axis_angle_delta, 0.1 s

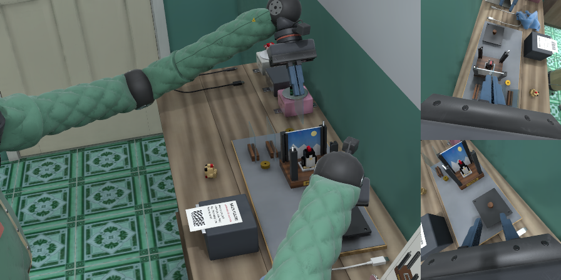R 842 -37 911, 21 59 -78, 94 -33 0, 40. L 850 320 980, 1 -62 -79, -100 -2 0, 2. Camera 518 -1003 1732, 6 84 -54, 99 -14 -9

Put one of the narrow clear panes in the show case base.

right position: 0.1 0.0 -0.1
left position: 2.7 -4.5 1.8; rotation: -0.06 0.17 0.98 0.5; gripper: 0.0
